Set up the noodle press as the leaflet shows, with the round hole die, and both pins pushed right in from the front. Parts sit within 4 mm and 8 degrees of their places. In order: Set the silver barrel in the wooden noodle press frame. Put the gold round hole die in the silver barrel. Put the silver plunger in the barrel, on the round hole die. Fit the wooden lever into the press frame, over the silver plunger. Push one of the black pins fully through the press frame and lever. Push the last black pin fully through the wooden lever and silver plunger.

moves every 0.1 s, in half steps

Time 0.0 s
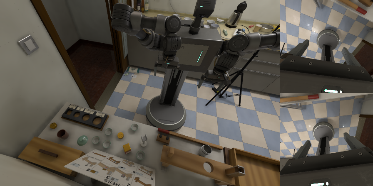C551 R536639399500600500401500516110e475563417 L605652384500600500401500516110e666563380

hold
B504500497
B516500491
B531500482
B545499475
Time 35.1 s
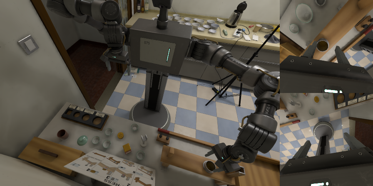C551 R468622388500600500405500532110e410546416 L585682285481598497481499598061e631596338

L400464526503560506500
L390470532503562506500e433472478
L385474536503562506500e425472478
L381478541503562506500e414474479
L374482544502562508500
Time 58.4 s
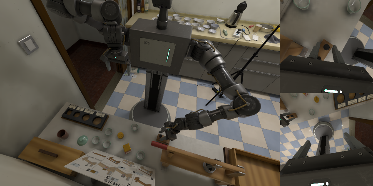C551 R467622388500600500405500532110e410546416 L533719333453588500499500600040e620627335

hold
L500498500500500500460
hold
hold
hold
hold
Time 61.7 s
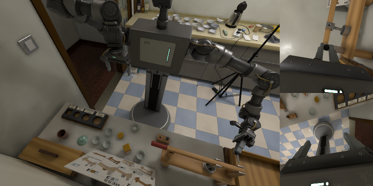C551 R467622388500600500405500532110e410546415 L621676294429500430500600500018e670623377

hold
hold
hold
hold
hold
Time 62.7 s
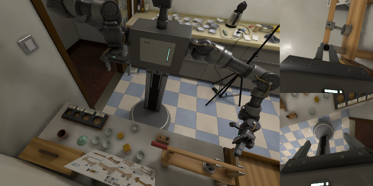C551 R467622388500600500405500532110e410546415 L620676292429500430500600500018e669624375

L495500479
L494500481
L494498481
L492498477
L491500475
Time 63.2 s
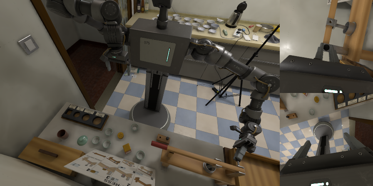C551 R467622388500600500405500532110e410546415 L618676286429500430500600500018e668626373

L491500475
L493500476
L492500480
L494500486
L498500492
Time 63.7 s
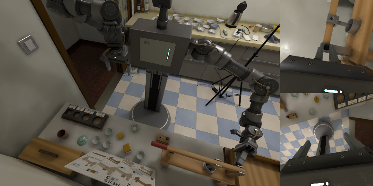C551 R467622388500600500405500532110e410546415 L617676281429500429500600500018e665628370

hold
hold
L498500499500500500518
hold
hold
hold
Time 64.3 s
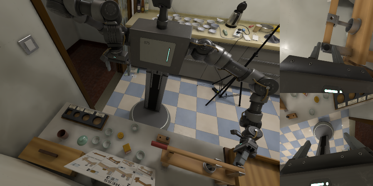C551 R467622388500600500405500532110e410546415 L617676281429500430500600500036e665628369

L503498504
L507498522
L512500541502500501500
L507500551508502502500
L492502553516506504500
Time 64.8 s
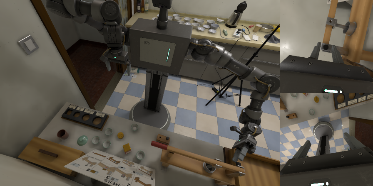C551 R467622388500600500405500532110e410546415 L618677287429501430499600502036e668625373

L457508543533508506500
L420520535545510508504
L393528531555510507500
L386536535559510504500
L389538543563508502500e493482483
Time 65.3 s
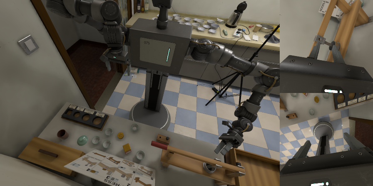C551 R467622388500600500405500532110e410546415 L598682297423522440494591540040e671619376

L397540549563506497500
L400542555564504495500
L405544563563502493500
L411544568562500490500
L416544568562500490500e459496444
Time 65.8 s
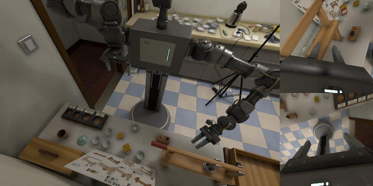C551 R467622388500600500405500532110e410546415 L573693311423552462498557582040e666617368

L423546568561500487500
L428546566559498486500
L439546558556498485500
L455542546548498487500
L471534530535498489500
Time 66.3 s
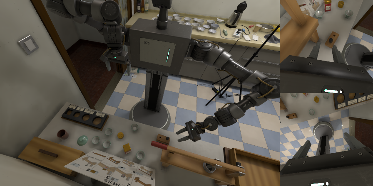C551 R467622388500600500405500532110e410546415 L556704326430571492500511599040e652618353

L483526518523498492500
L492512507512500495500
hold
hold
L500500500
hold
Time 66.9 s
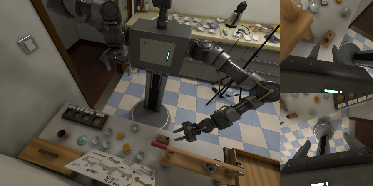C551 R467622388500600500405500532110e410546415 L554707328433574499499500600040e648619349

L490510502
L474528502502500501500
L461542502
L458544502e455526474
L463538501
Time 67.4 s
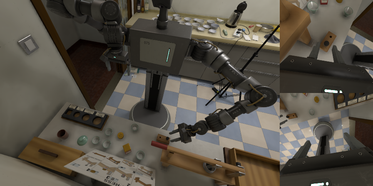C551 R467622388500600500405500532110e410546416 L547714328433574500499499600040e641624345

L472530501
L483520502
hold
hold
hold
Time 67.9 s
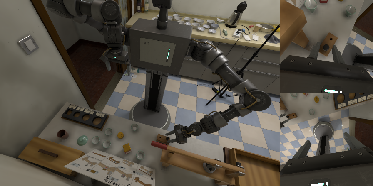C551 R467622388500600500405500532110e410547416 L543719328433574500499500600040e637627343

L500500500500500500460
hold
hold
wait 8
L502498501
hold
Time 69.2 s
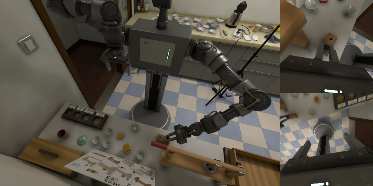C551 R467622388500600500405500532110e410547416 L544719328433574500499500600018e637627343

hold
hold
L500478500
L500456500498500499500
L501444498492500502500
L506446497486502506500
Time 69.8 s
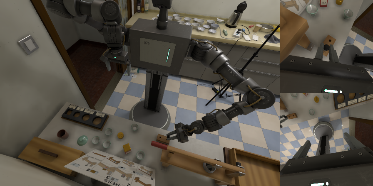C551 R467622388500600500405500532110e410547416 L544712328433574498499502600018e640623344

L524448488471502512500
L543446480457504518500
L563446475447504519500
L575444470441506521500e585492579
L583444467440506518500e574488578
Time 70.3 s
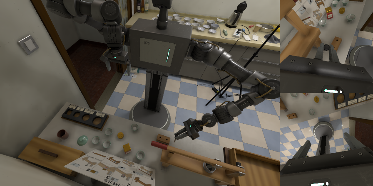C551 R467622388500600500405500532110e410546415 L556698323423559475500539592018e658621358

L586446467440504515500
L588446463438504514500
L588450463437506512500
L589452461436506509500
L586454462437504507500
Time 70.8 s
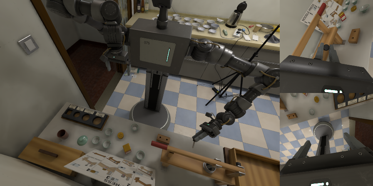C551 R467622388500600500405500532110e410546415 L578685314417531454498580559018e670618375

L582458460436504505500
L576462459437504503500
L562472461443504501500
L546482465449504498500
L526492473462504498500
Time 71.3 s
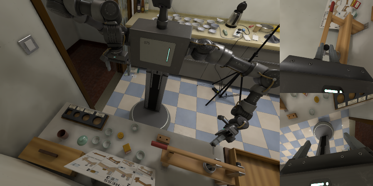C551 R467622388500600500405500532110e410546415 L596676305415505448499599512018e671621376

L510498481476502498500
L501502489487500500500
hold
hold
hold
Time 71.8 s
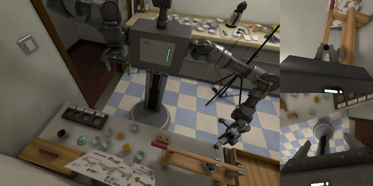C551 R467622388500600500405500532110e410546415 L597676302414500449500600500018e668625374

L496498491
L492498482e491500486
L490498476e489500483
L491500479
L493500483
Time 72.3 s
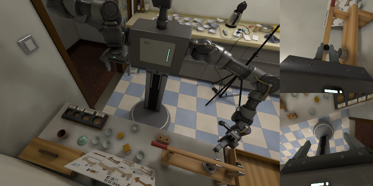C551 R467622388500600500405500532110e410546415 L595676298414500449500600500018e666625371

L494500481
L493500478
L493500476
L492498473
L491498475
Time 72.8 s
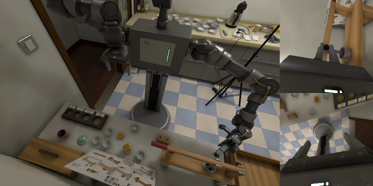C551 R467622388500600500405500532110e410546415 L594676292414500449500600500018e664627368

L493500478
L495500484
hold
L499500497
hold
hold
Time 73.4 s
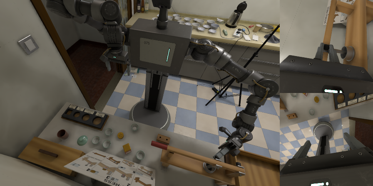C551 R467622388500600500405500532110e410546415 L593676289414500449500600500018e662628366

hold
L500500500500500500518
hold
hold
hold
L503498511
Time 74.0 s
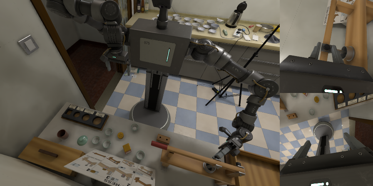C551 R467622388500600500405500532110e410546415 L593676289414500449500600500036e662628366

L508498527
L514500542
L516500551
L520500560
L523500571
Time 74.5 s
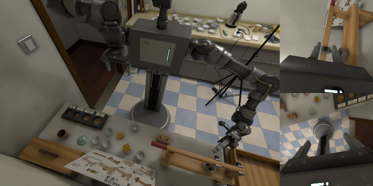C551 R467622388500600500405500532110e410546415 L596676299414500448500600500036e667625372

L524500578
L524498578
L521498568
L515500549
L508500527
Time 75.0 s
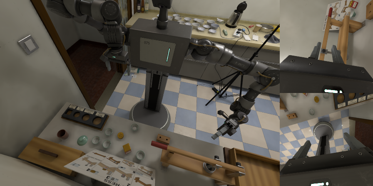C551 R467622388500600500405500532110e410546415 L601676317414500448500600500036e673621381

L503500511
hold
hold
hold
hold
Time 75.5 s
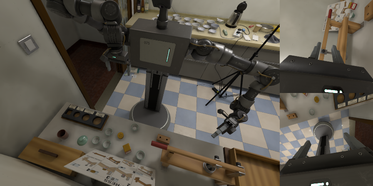C551 R467622388500600500405500532110e410546415 L602676318414500449500600500036e674620382

hold
hold
hold
hold
hold
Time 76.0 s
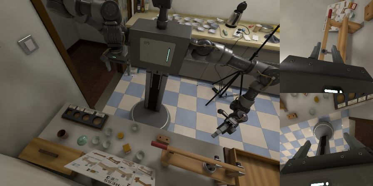C551 R467622388500600500405500532110e410546415 L602676318414500449500600500036e674620382

done
